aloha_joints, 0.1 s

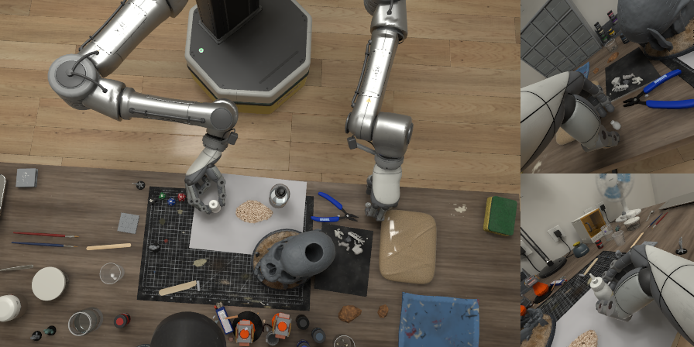R joints 24 93 -27 127 -156 98 -10, 536 -570 58, 82 -28 -50, -31 -95 3, 21, tips 15 31 134, 26 68 135, 7 69 135, -11 47 60. L joints 97 -2 -83 38 80 -42 29, 799 -256 39, 11 -9 -99, -78 62 -14, 34, tips 14 -23 134, 25 -73 135, 7 -73 135, -11 -43 71. Torso joints 465. Camera 703 -558 1111, -14 12 -98, 66 75 0
[1.696, -0.027, -1.451, 0.660, 1.391, -0.726, 0.501, 0.33, 0.014, -0.023, 0.134, 0.025, -0.073, 0.135, 0.007, -0.073, 0.135, -0.011, -0.043, 0.071, 0.416, 1.627, -0.479, 2.210, -2.718, 1.714, -0.178, 0.21, 0.015, 0.031, 0.134, 0.026, 0.068, 0.135, 0.007, 0.069, 0.135, -0.011, 0.047, 0.060, 0.465]

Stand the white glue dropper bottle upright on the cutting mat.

[1.752, 0.092, -1.505, 0.869, 1.344, -0.714, 0.674, 0.28, 0.015, -0.028, 0.134, 0.026, -0.073, 0.135, 0.007, -0.074, 0.135, -0.011, -0.044, 0.070, 0.413, 1.620, -0.479, 2.194, -2.697, 1.697, -0.182, 0.07, 0.011, 0.044, 0.130, 0.025, 0.063, 0.134, 0.007, 0.062, 0.132, -0.011, 0.046, 0.061, 0.464]
